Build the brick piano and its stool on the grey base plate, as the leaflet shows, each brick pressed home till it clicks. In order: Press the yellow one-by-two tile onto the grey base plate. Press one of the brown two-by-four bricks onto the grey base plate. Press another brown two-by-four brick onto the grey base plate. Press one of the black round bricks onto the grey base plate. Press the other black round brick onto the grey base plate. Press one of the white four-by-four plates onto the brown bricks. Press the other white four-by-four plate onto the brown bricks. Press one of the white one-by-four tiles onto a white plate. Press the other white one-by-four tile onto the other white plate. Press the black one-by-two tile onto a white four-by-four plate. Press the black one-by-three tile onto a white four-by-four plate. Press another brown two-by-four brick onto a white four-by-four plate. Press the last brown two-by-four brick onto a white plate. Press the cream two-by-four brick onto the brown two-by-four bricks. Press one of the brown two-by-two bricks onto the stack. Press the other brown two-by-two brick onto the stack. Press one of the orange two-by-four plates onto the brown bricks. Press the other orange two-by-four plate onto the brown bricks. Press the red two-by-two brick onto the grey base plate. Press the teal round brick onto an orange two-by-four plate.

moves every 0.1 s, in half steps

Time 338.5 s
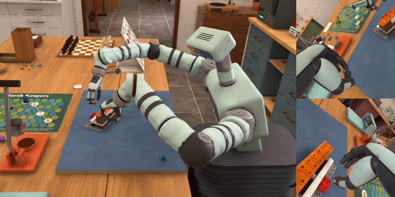C530 R445661524498600501457500410028t513520604i520560605m505560605e512622591 L467644456500600501594500465000t515469590i516452592m505464562e534618390

R577476435499510499500t501511498i499494500m500494499 L504458420
R578484433499510499500t500499500i500500501m501500500 L503460428
R578488433499510499500i500502500 L501468442
R578488433499510499500m500503501e503462476 L500474457
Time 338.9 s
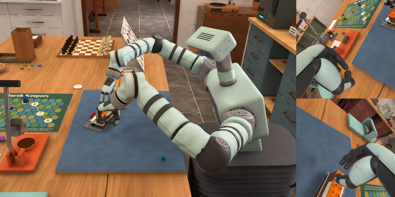C530 R462657508498600501450500413023t513522604i520558606m506558605e514614590 L468636439500600501594500465000t515469590i516452592m505464562e542617385

R578492433499510499500e504460469 L502484477
R580494432499510499500e502462462
R580494432499508499500
R580496435499508499500 L503498503
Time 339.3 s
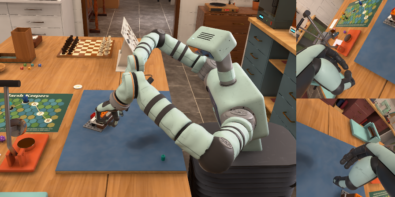C530 R480656493499600500444499417028t513520604i520560605m505560605e515604582 L468634436500600500594500465000t515469590i516452592m505464562e543617384

R580500435499510499500
R578500433499510499500
R578502433500510500500
R578504433500510500500
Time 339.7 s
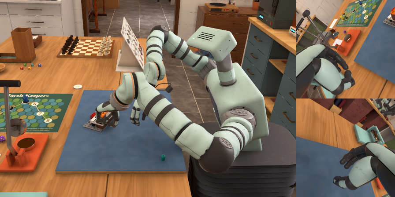C530 R497657478499600500437500422028t513520604i520560605m505560605e517596568 L468634436500600500594500465000t515469590i516452592m505464562e543617384

R578508433499510499500e519470418
R577514435499510499500
R573526439499510499500
R562540448499508499500
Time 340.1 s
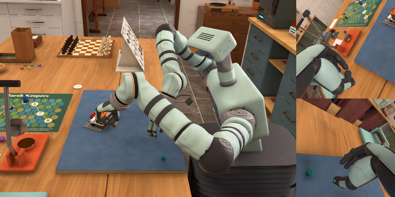C530 R513662463500600500431500427028t513520604i520560605m505560605e523590549 L468634436500600500594500465000t515469590i516452592m505464562e543617384

R537560471
R512572492
R503562503
R502544504
